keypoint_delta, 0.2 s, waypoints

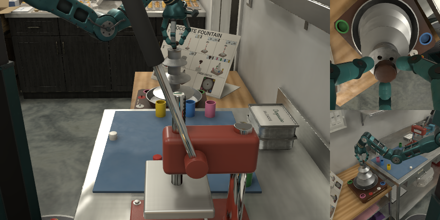R 38 374 1405, 0 100 0, -93 0 -37, 36, tips 0 -26 152, 23 13 152, -23 13 152. Base. Camera 1458, 0 43 90, 100 0 0

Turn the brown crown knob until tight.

R500500500496500499504500502t500502500i498499500m500500500
